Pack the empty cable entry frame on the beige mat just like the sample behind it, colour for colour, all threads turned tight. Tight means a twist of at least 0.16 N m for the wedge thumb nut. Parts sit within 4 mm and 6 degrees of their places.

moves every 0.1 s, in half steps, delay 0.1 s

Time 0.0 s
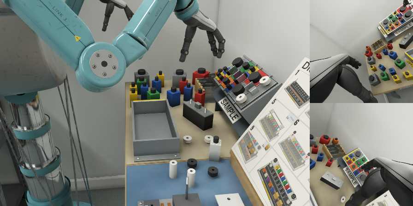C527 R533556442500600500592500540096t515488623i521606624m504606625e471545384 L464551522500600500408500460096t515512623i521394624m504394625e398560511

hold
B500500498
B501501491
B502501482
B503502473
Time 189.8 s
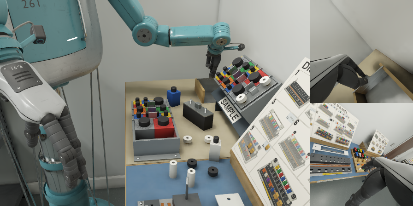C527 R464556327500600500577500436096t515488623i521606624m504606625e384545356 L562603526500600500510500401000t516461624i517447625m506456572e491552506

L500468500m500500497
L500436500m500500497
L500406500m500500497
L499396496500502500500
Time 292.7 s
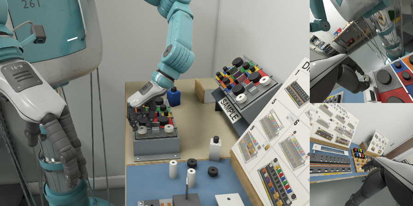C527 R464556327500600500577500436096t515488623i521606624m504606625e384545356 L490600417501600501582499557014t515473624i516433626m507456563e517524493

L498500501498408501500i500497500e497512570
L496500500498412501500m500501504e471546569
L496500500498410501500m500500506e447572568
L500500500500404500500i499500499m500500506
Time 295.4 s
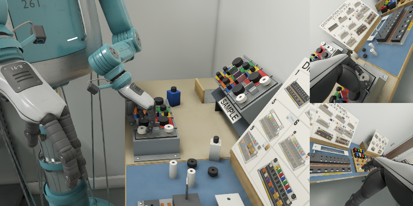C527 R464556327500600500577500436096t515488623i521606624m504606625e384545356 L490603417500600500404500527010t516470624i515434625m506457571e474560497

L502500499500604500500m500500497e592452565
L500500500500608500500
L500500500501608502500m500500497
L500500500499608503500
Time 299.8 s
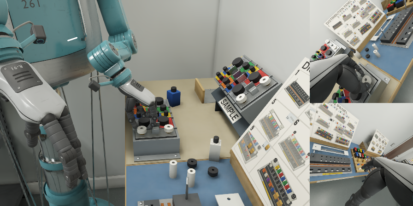C527 R464556327500600500577500436096t515488623i521606624m504606625e384545356 L490600417500600498400500508017t515476624i515430625m507457574e468562493

L494514500504424500500e478488427
L497518499502452499500e494490457
L498514501500478500500
hold
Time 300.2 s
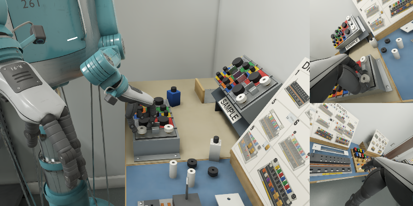C527 R464556327500600500577500436096t515488623i521606624m504606625e384545356 L490602417500600499412500452017t515476624i515431625m507457574e461560478

Li500500501
L499500498
hold
Lt500499500i500502500
Lt500496500i500506500
Li500506500
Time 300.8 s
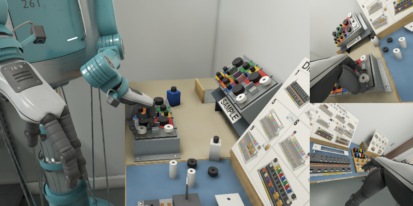C527 R464556327500600500577500436096t515488623i521606624m504606625e384545356 L490603417500600499414500450016t515475624i515431626m507457574e461560477

Lt500496500i500506500
Lt500499500i500501499
Lt500496499i501508498
Lt501489497i502514496m500500497
Lt501484495i503519494
Lm500500497
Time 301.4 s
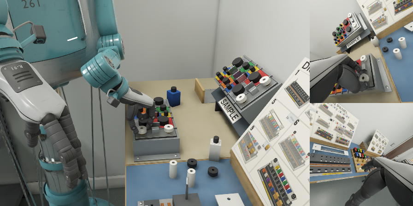C527 R464556327500600500577500436096t515488623i521606624m504606625e384545356 L490603417500600499414500450011t515472624i515435626m507456574e461560477

L500500500500530500500t502484495i503518494m500500497
L500500500500574500500m500500497
L500500500500600500500m500500497e563504587
L500500500500606500500
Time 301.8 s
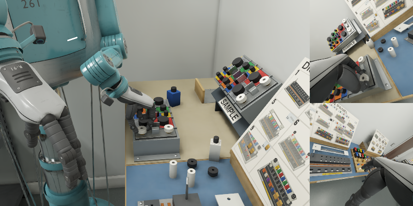C527 R464556327500600500577500436096t515488623i521606624m504606625e384545356 L490603417500600500402500481010t516471624i515436625m507456569e468561488

L500500500500608500500t500485496m500500497
L500500500500608500500e588466584
L500500500501608502500
L500500500501608502500m500500497
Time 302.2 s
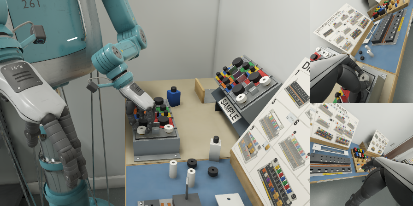C527 R464556327500600500577500436096t515488623i521606624m504606625e384545356 L490603417501600500412501548010t516471624i515436625m507456566e481558502

L500500500499608503500
L500500500499608503500e593424524
L500502500499604503500i503518494m499499499
L500502500501600502500
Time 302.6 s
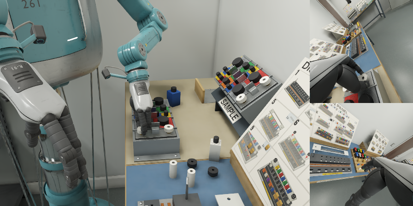C527 R464556327500600500577500436096t515488623i521606624m504606625e384545356 L490603417501600500482500598010t516471624i515436625m507456563e504540511

L500500500501594502500
L503500501501588502500
L503500501501582502500
L502502499501582502500
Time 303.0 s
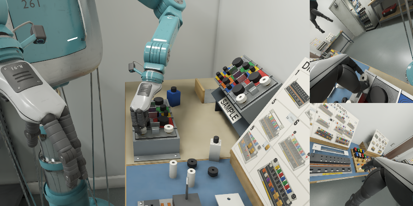C527 R464556327500600500577500436096t515488623i521606624m504606625e384545356 L490603417500600500540500592011t516471624i515436625m506455563e514529504

L499500498501588502500
L499500498501594502500
L499500498500602500500
L497500499500608500500t498484495
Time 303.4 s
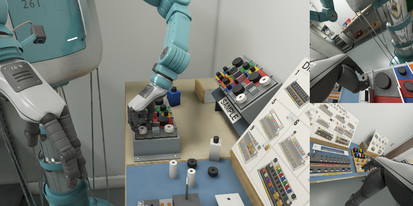C527 R464556327500600500577500436096t515488623i521606624m504606625e384545356 L490603417500600500590500544011t517471624i515436625m506455563e515527487

L499500498501610502500
L499500498503590501500
L497500499502550499500
hold
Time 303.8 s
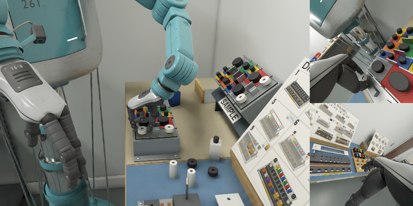C527 R464556327500600500577500436096t515488623i521606624m504606625e384545356 L490603417500600500598500482010t516471624i515436625m506455563e511527473

L498500501
hold
Lt499485496i503517495
L499498498500496500500t499493498i501508498e504494500
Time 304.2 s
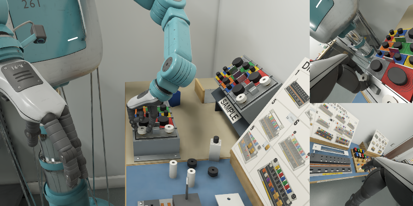C527 R464556327500600500577500436096t515488623i521606624m504606625e384545356 L490603417500600500597500475010t516471624i515436625m506455563e510527471

L500494500500490500500t500501500i500499500
L501490502500462500500
L500484500500426500500t500501500i500499500
L501486502500404500500t500502500i500499500e530498594
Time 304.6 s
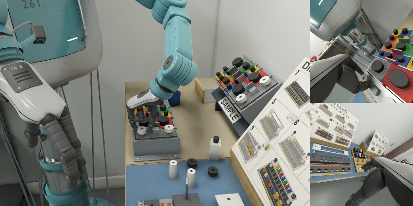C527 R464556327500600500577500436096t515488623i521606624m504606625e384545356 L490602417500600500600500494014t515473624i515434626m506455563e513526479

L501494502500396500500t501503500i500498500e522496596
L500500500500398500500t500502500
L500500500498404501500i500497500m500501503
L498500501498408501500m500501507e497510570
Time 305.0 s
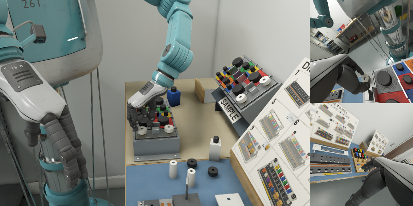C527 R464556327500600500577500436096t515488623i521606624m504606625e384545356 L490601417501600501578499562017t516475624i515432626m506455563e517525497

L496500501499410503500m500502507e472542571
L496500500499410503500m500502504e441576570
L500500500500402500500m500501503e422588560
L503500501501396497500
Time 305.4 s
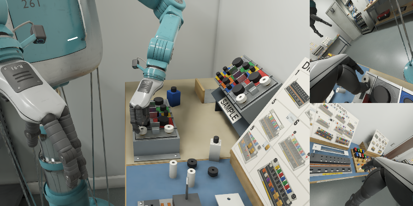C527 R464556327500600500577500436096t515488623i521606624m504606625e384545356 L489600417499600500525500597017t516476624i515430626m506458570e507538510

L504500500499394498500m500500502
L504502499499396498500m500500502
L503512501501418497500m500499502
L501520502502446499500
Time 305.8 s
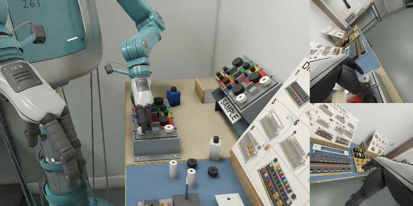C527 R464556327500600500577500436096t515488623i521606624m504606625e384545356 L490600417499600499454500589016t515476624i515430626m506458572e490552511

L500518500502474499500
Lm500499501
Lm500499501
hold
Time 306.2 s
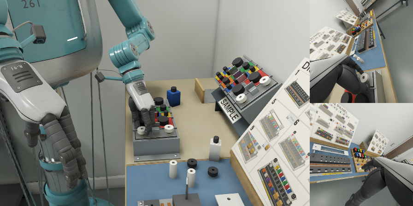C527 R464556327500600500577500436096t515488623i521606624m504606625e384545356 L490603417500600500439500579017t515476624i515430626m506457574e486554510

L500500500500500500500t500498500i500505499
Lt500496500i500507499
Li500506500
Lt500496500i500499500
Lt499501500i500501500
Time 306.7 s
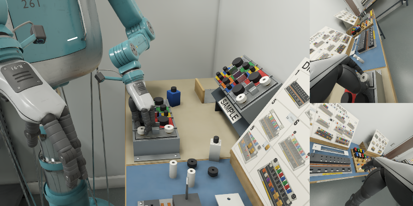C527 R464556327500600500577500436096t515488623i521606624m504606625e384545356 L490603417500600500439500579013t516472624i515433626m506456574e486554510

Lt500495499i501507498m500500499
L500502500t501489497i502515496m500500497
Lt501484495i502518494
Li502516495m500500497
Li502516495m500500497
L498500501500502500500m500500497
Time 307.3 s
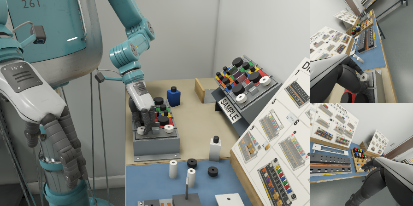C527 R464556327500600500577500436096t515488623i521606624m504606625e384545356 L490603417500600500439500579010t515471624i515435625m506456571e486555510

L498500501500512500500m500500497
L501500502500524500500m500500497
L501500502500530500500
L500500500500532500500m500500497
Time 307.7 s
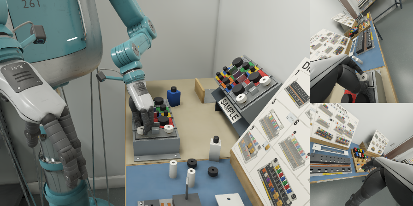C527 R464556327500600500577500436096t515488623i521606624m504606625e384545356 L490603417500600500446500584010t516471624i515435625m506456567e488553511

L500500500500532500500
L500500500500530500500
L499500498500530500500m500499498
L499500498501530502500
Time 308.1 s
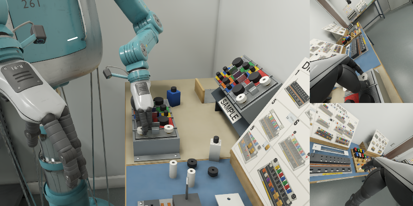C527 R464556327500600500577500436096t515488623i521606624m504606625e384545356 L490603417500600500466500594010t518471624i515435625m506456565e494549513

L499500498501520502500
Lt496485496i503516495
hold
hold
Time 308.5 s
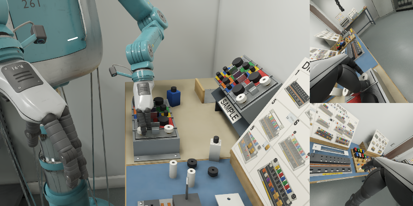C527 R464556327500600500577500436096t515488623i521606624m504606625e384545356 L490603417500600500480500598010t519471624i515436625m506455563e498546512

L498500501498512501500
L497500499498524501500
L497500499500528500500
L497500499500530500500t495486496
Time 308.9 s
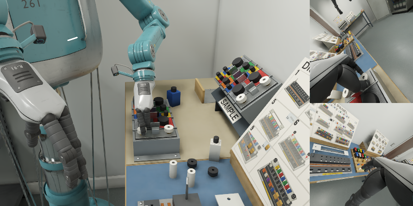C527 R464556327500600500577500436096t515488623i521606624m504606625e384545356 L490603417500600500488500599010t519470624i515435625m506455563e499545513

L497500499500530500500
L497500499500530500500
L500500500500530500500t493486495i503517495
L500500500501530502500
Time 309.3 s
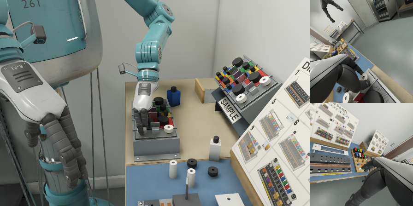C527 R464556327500600500577500436096t515488623i521606624m504606625e384545356 L490603417500600500511500599010t519471624i515435625m506455563e505539510

L500500500501530502500
L500500500500528500500e523476482
L498500501500518500500
L499500498500508500500
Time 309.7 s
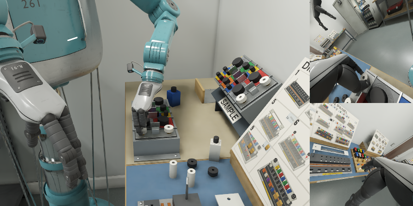C527 R464556327500600500577500436096t515488623i521606624m504606625e384545356 L490603417500600500530500596010t520471624i515436625m506455563e510535508

Lt491485495
hold
hold
L499500498500510500500
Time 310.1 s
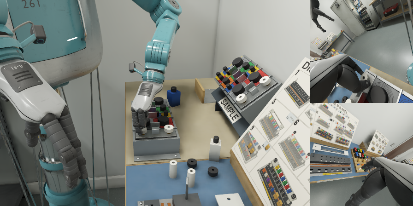C527 R464556327500600500577500436096t515488623i521606624m504606625e384545356 L490603417500600500531500595010t519471624i515436625m506455563e510535508

L499500498500520500500t490485495
L499500498500524500500
L499500498500522500500
L500500500500516500500
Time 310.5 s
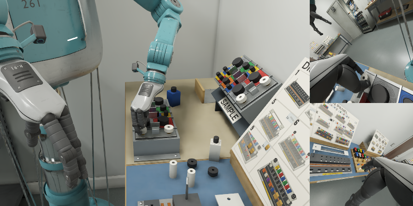C527 R464556327500600500577500436096t515488623i521606624m504606625e384545356 L490603417500600500540500592010t520471624i515436625m506455563e511533506

hold
hold
hold
L506500498t496493498i502508498
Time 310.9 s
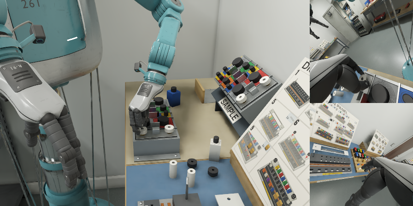C527 R464556327500600500577500436096t515488623i521606624m504606625e384545356 L489603417499600500546501589009t517470624i515437625m506455563e511533505

Lt501500500i500501500
Lt500501500i500499500
Lt499502500i499498500
Lt498502500i500498500
Lt498503500i500497500
Lt498508500i500491500m500501504
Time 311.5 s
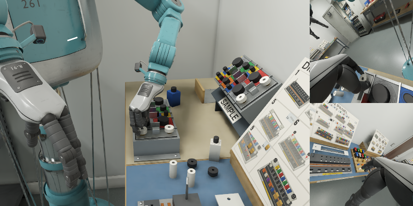C527 R464556327500600500577500436096t515488623i521606624m504606625e384545356 L490603417500600500546500589014t518474624i515434625m506455563e512533505

Lt498509500m500502507
Lt498506500i500494500m500502508
Lt499502500m500500506
L500486500m500499504
